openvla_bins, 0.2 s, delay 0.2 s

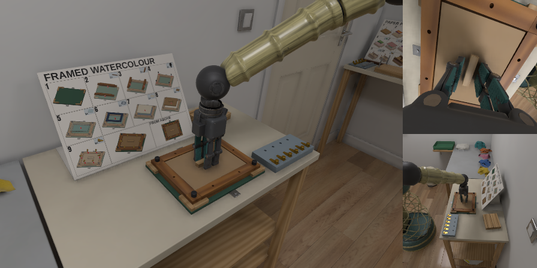R 15 69 786, -6 85 52, 63 44 -64, 34. Camera 1316, 5 -85 -52

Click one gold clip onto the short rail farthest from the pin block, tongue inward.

147 117 123 128 128 128 70
